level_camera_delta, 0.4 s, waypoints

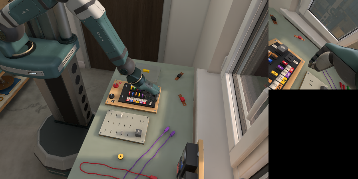R 74 731 610, -1 100 2, 97 2 -24, 0, tips 14 40 124, 18 51 125, 6 44 67. Base. Camera 1533, 0 73 68, 100 1 0

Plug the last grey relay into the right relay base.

R500500500500500500500t501503499i500496499m500500500 B603500500
